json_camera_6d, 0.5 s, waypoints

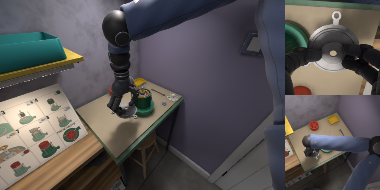R -81 67 557, 1 80 60, -68 44 -58, 37, tips 0 -30 159, 15 29 160, -15 29 160. Base. Head -8 36. Camera 534, 0 -80 -59
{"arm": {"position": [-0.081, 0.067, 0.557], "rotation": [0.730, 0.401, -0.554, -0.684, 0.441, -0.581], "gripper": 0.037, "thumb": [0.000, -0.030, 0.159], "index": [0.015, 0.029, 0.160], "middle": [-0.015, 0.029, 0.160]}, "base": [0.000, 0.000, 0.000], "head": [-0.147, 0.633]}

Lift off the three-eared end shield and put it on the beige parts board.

{"arm": {"position": [-0.086, 0.157, 0.610], "rotation": [0.730, 0.401, -0.553, -0.683, 0.433, -0.588], "gripper": 0.022, "thumb": [0.000, -0.017, 0.153], "index": [0.015, 0.018, 0.156], "middle": [-0.015, 0.019, 0.156]}, "base": [0.000, 0.000, 0.000], "head": [-0.145, 0.632]}
